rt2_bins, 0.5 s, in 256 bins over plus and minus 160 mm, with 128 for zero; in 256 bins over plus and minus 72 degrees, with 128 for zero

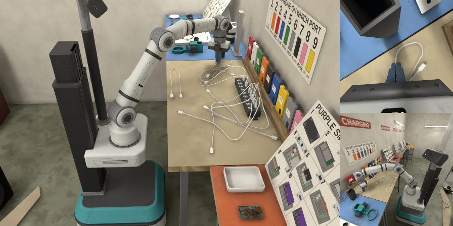R 579 364 18, 2 5 -100, 89 -46 0, 2. Base. Camera 281 -1175 772, 1 81 -59, 100 -2 -1

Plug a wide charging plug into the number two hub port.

0 128 128 129 128 128 128 221 128 128 128
